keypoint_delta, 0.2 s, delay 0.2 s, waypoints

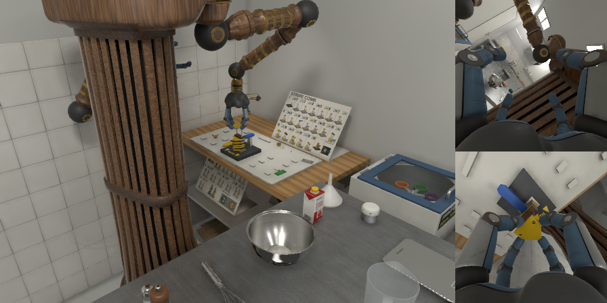R 36 671 1705, 0 100 1, -78 1 -62, 51, tips 0 -34 179, 37 0 179, 0 36 179, -37 0 179. L -258 327 1670, 66 -30 -69, 3 -90 43, 138, tips 0 79 179, 78 0 179, 0 -79 179, -78 0 179. Base. Camera 1714, -1 44 90, 100 2 0

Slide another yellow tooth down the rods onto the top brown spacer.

R500509500488500491511499509t500502499i493500498m500494498r507500498 L500500500501504498501496502t500500500i500500500m500500500r500500500 B500500500
